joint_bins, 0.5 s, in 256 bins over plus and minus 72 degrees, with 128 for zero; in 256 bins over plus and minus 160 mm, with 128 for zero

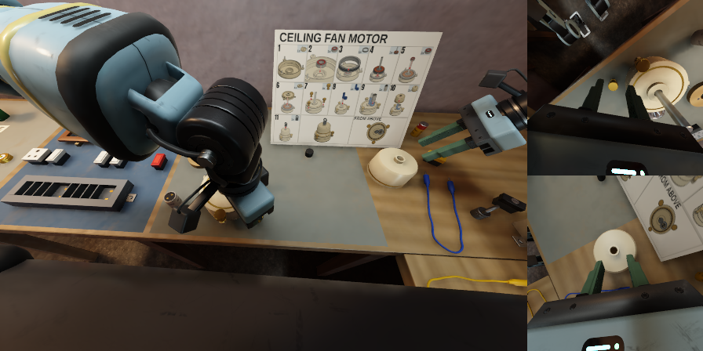R joints 115 72 -79 95 113 -78 125, 521 -371 933, 12 49 -86, 97 -24 0, 40. L joints 140 22 -99 128 -77 78 54, 337 50 920, 0 0 -100, 76 65 0, 40. Torso joints 355. Base. Camera 203 5 1244, 57 4 -82, 6 -100 0

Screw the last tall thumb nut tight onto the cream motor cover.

128 128 128 128 128 128 128 94 126 126 126 125 125 127 128 94 128 128 128 128
